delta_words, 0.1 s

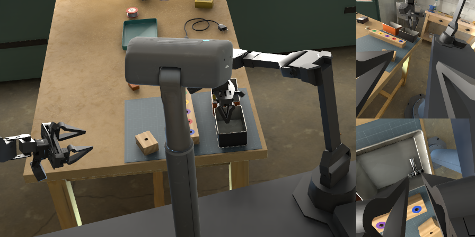R 56 1172 1406, 1 98 -22, 2 -22 -98, 20. L -337 1055 1204, 88 29 38, 39 5 -92, 66. Camera 1262, -5 64 77, 100 8 0

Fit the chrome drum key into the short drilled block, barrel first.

R left 1 down 1 tipaway 0 L right 0 tipaway 0
